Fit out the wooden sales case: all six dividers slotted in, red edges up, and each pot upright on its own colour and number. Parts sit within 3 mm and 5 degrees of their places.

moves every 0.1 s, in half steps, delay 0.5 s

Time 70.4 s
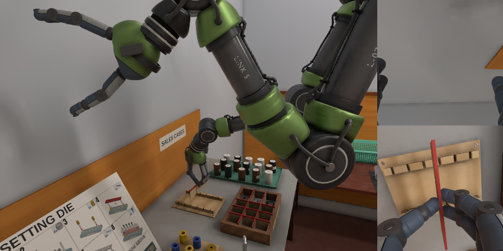C516 R509626478507600495580491440000t500493645i512507647m488508646e603547459 L454503352401513497513599500126t500575645i512426647m488426647e557548355

R603500483501576497500
R605498482501576497500
R605498482501576497500
R605500482501576497500
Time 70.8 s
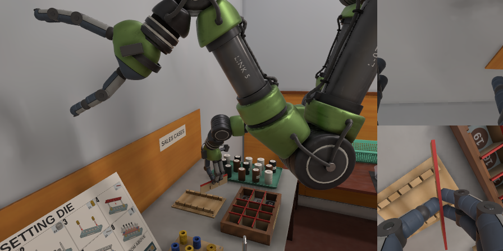C516 R525625475505600493549491413000t500493645i512507647m488508646e616551457 L454503352401513497513599500126t500575645i512426647m488426647e557548355

R603502483499576498500
R601504484498574497500
R591512485498564497500
R574520488498552497500
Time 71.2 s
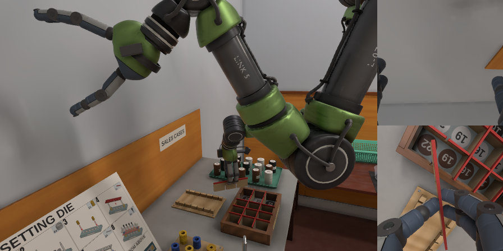C516 R542625472503600491509491401000t500493645i512507647m488508646e627553455 L454503352401513497513599500126t500575645i512426647m488426647e557548355

R549518493501534497500
Rt500514494i500485493
R511504499
hold
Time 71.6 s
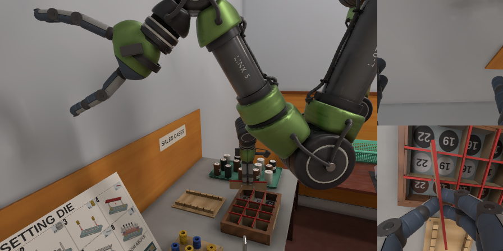C516 R558626469500600490469491406000t500493645i512507647m488508646e637554455 L454503352401513497513599500126t500575645i512426647m488426647e557548355

hold
hold
hold
hold
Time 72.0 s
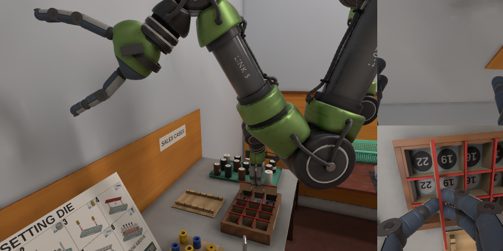C516 R563628468500600491455491411000t500493645i512507646m488508646e640554455 L454503352401513497513599500126t500575645i512426647m488426647e557548355

R500500500
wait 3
R502508499497504502500
R500518500495506503500
R500524500495506503500
R500524500
